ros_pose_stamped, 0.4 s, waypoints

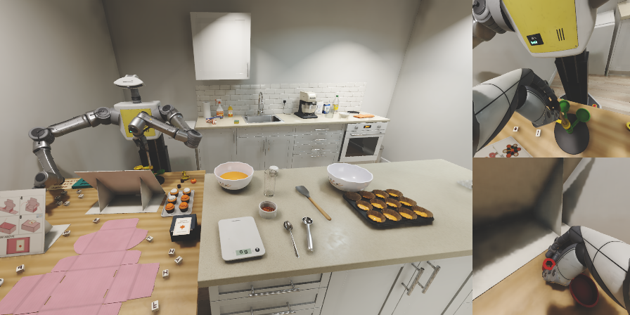R 676 -489 24, 35 17 -92, 44 -90 0, 26, tips 15 29 134, 26 71 136, 6 71 136, -11 43 71. L 332 84 280, -17 20 -97, 76 65 0, 18, tips 16 -33 134, 25 -68 135, 6 -65 135, -11 -47 60. Base. Camera 1690 535 779, -90 12 -41, 14 99 -1
right_pose: {position: {x: 0.6761, y: -0.4890, z: 0.0244}, orientation: {x: -0.954, y: -0.222, z: -0.194, w: 0.045}}
right_gripper: {position: 0.0262}
right_thumb: {thumb_x: 0.0150, thumb_y: 0.0287, thumb_z: 0.1341}
right_index: {index_x: 0.0255, index_y: 0.0711, index_z: 0.1356}
right_middle: {middle_x: 0.0064, middle_y: 0.0711, middle_z: 0.1358}
right_ring: {ring_x: -0.0109, ring_y: 0.0433, ring_z: 0.0712}
left_pose: {position: {x: 0.3316, y: 0.0839, z: 0.2795}, orientation: {x: -0.416, y: -0.900, z: -0.056, w: 0.120}}
left_gripper: {position: 0.0177}
left_thumb: {thumb_x: 0.0157, thumb_y: -0.0327, thumb_z: 0.1336}
left_index: {index_x: 0.0251, index_y: -0.0679, index_z: 0.1354}
left_middle: {middle_x: 0.0064, middle_y: -0.0652, middle_z: 0.1346}
left_ring: {ring_x: -0.0110, ring_y: -0.0470, ring_z: 0.0603}
base: {forward: 0.0000, left: 0.0000, turn_left: 0.000}

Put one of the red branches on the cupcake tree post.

right_pose: {position: {x: 0.6760, y: -0.4889, z: 0.0197}, orientation: {x: -0.954, y: -0.222, z: -0.194, w: 0.045}}
right_gripper: {position: 0.0060}
right_thumb: {thumb_x: 0.0157, thumb_y: 0.0407, thumb_z: 0.1312}
right_index: {index_x: 0.0248, index_y: 0.0624, index_z: 0.1335}
right_middle: {middle_x: 0.0065, middle_y: 0.0635, middle_z: 0.1330}
right_ring: {ring_x: -0.0109, ring_y: 0.0433, ring_z: 0.0692}
left_pose: {position: {x: 0.3311, y: 0.0843, z: 0.2486}, orientation: {x: -0.416, y: -0.899, z: -0.057, w: 0.123}}
left_gripper: {position: 0.0027}
left_thumb: {thumb_x: 0.0117, thumb_y: -0.0467, thumb_z: 0.1296}
left_index: {index_x: 0.0248, index_y: -0.0600, index_z: 0.1332}
left_middle: {middle_x: 0.0062, middle_y: -0.0595, middle_z: 0.1320}
base: {forward: -0.0001, left: 0.0000, turn_left: 0.000}
